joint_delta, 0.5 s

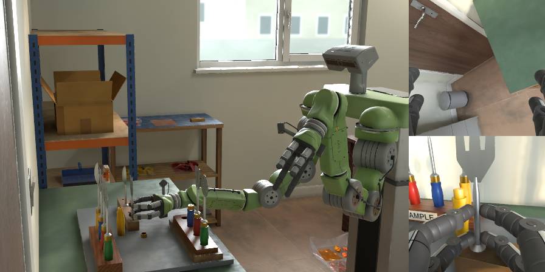R joints -2 23 22 56 60 -21 42, 838 -108 86, 96 29 0, 29 -96 0, 3, tips 18 -9 146, 18 10 147, -18 10 146, -18 -9 146. L joints 33 27 78 60 116 158 141, 543 469 352, 66 33 -68, -29 -72 -63, 126, tips 18 74 147, 18 -74 147, -18 -74 147, -18 74 147. Torso joints 550. Base. Camera 1104 1589 745, -29 -93 -22, -96 29 1

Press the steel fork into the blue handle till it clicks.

R481396708501284427762497t500507497i500490495m500491496r500509496 L501499501500500501499500 B500500500
